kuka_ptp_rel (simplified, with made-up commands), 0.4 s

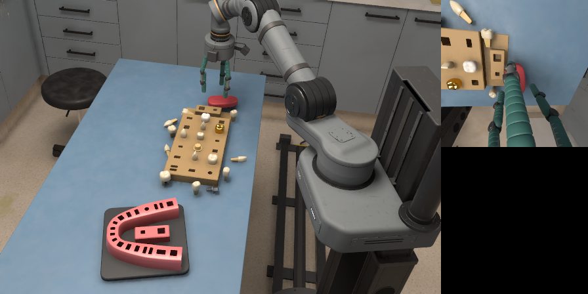R joints 66 4 59 59 -20 72 -122, 297 -599 941, 0 -1 -100, 54 -84 1, 78. Torso joints 819. Base. Camera 505 818 1869, -13 -76 -64, -99 12 5

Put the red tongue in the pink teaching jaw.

PTP_REL {A1 0.11, A2 0.27, A3 3.56, A4 -0.79, A5 1.09, A6 -3.35, A7 0.19}
